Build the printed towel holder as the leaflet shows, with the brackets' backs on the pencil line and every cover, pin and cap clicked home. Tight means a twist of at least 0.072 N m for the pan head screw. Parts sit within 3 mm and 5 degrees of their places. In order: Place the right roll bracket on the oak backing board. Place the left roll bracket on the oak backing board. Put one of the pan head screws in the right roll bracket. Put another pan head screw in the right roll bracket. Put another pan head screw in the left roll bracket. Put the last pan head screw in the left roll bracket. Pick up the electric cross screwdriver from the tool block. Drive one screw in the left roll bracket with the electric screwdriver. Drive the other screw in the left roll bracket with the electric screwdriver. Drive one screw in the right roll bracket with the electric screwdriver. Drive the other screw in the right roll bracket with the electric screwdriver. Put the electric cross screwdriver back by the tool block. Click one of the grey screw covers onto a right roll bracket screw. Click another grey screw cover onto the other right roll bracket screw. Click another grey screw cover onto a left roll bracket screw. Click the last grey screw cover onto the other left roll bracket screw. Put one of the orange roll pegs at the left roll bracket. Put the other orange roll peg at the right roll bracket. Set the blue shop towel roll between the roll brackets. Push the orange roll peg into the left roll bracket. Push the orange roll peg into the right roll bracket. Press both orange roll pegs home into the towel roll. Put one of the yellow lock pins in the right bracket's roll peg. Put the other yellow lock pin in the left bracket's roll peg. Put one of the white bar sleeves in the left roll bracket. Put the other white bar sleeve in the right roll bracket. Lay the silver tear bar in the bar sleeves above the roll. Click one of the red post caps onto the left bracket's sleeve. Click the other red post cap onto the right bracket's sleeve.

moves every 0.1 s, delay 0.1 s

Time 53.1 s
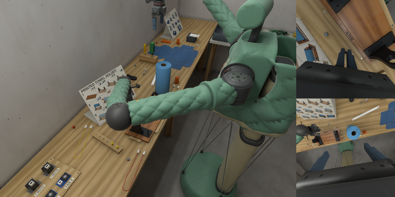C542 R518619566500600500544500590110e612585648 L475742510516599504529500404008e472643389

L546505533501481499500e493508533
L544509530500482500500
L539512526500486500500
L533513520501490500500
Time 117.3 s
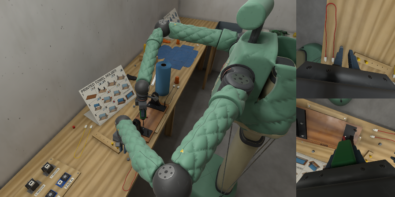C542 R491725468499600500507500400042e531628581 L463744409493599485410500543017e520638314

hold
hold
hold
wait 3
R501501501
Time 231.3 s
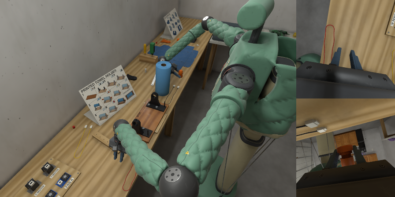C542 R579744607578549461545499589044e637649664 L456743393485594470410500544027e525640311

R517448483504493503500 L496499490
R514450478505490505500e507478502 L498499496
R511454474506488507500e499478501 L500498499
R507456469506486508500e489481500
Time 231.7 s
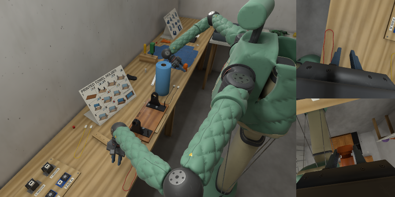C542 R584723597578558476532496594044e644640665 L454743390485594469410500543027e527641310

R503459465506486509500e481481498
R498463461505487509500
R494469457505487509500
R489473454505486509500e447485490
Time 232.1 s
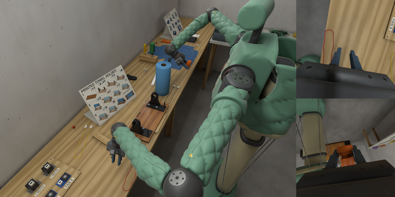C542 R584708581572569497513490599044e633632664 L454743390485594469410500543027e527641310

R486478453504487510500e441484485
R483482452503487510500e435483480
R481485451503487510500e431485474
R479489450502487511500e430488469
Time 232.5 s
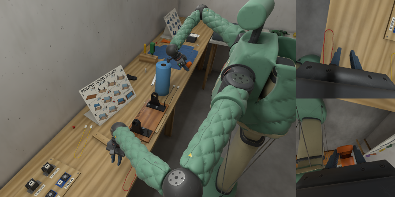C542 R576700561560578515496485599044e607625656 L454743390485594469410500544027e526640310

R477493450502487511500e432491467
R475494450501486511500e433491463
R473498450500486511500e435494458
R472500450500487511500e439495456
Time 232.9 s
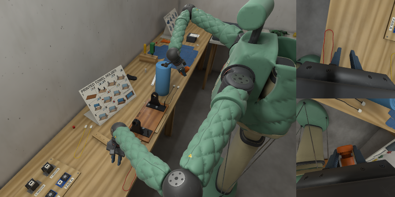C542 R565698540543586527479480596044e580621641 L454744390485594470410500544027e527641310

R470502450500487512500e442497452
R469504451499486512500e448500453
R469505451498486512500e453501452
R468507452498486511500e457503452
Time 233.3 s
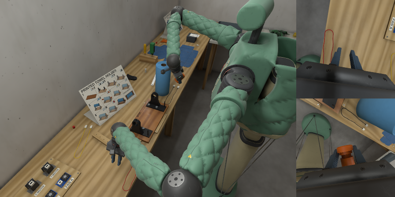C542 R551700519522592533464476590044e557619621 L454744390485594470410500544027e527641310

R467509453498486511500e461505452
R467510454497487511500e467506456
R466510453496487511500e470507457
R464512454495486511500e474509458
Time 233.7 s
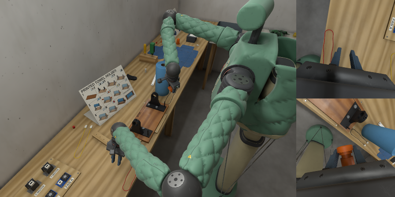C542 R537705498502595533451473583044e543620602 L454744390485594469410500544027e526641310

R464513455495486511500
R464515455495486511500
R463515456494486511500
R461517456494486511500
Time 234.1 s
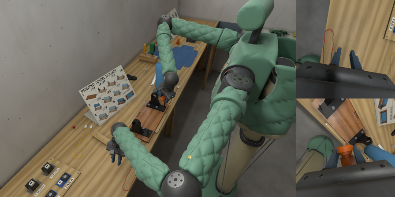C542 R521711478482595524439470573044e534624586 L454743390485594470410500544027e526641310

R462517458493487510500
R461519458493486509500
R461521461493486509500
R460522463492486509500
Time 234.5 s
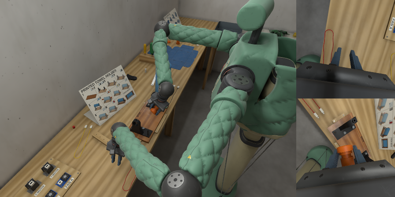C542 R505719460467594511430468563044e529630575 L454744390485594470410500544027e526641310

R459524464491486509500
R459525468491487508500
R458527472491487508500
R458530480491487507500
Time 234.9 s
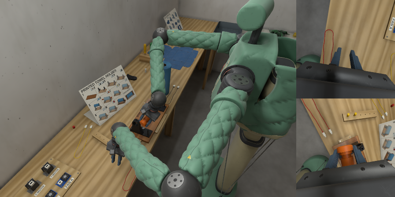C542 R488730445456589492422467553044e526640569 L454744390485594470410500544027e526641310

R459532488491487507500e503538503
R466528500492488506500
R474524509493490504500
R482517512495493503500
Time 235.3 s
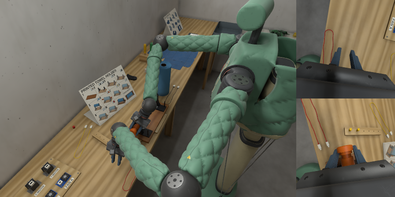C542 R473742442453584474416466542044e528652572 L454744390485594470410500544027e526640310

R489510510496496502500
R496504506
hold
hold
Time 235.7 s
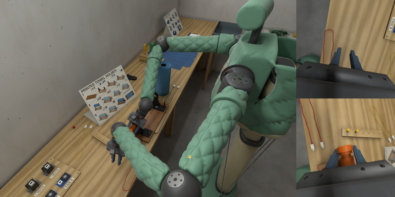C542 R470745445452582469415466541044e530655575 L454743390485594469410500544027e527640310

R501499501
hold
hold
hold
L501498502
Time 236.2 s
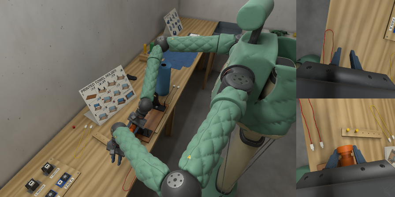C542 R470746445452582469415466541044e530655576 L454744390485594469410500544027e526640310

R502498501
hold
L502498500
hold
hold
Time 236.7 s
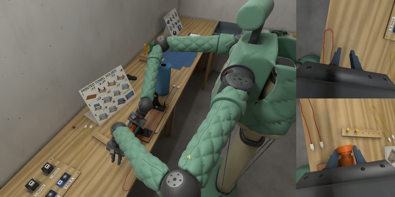C542 R470746445452582469415466541044e530654576 L454744390485594470410500544027e526640310

hold
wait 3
R505499507501501500500
R508499513
R508498515
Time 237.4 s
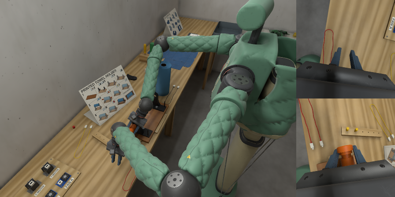C542 R471746448452583470416466541044e530654578 L454744390485594470410500544027e526640310

R507498513
R507498511
R506499510
R505499508
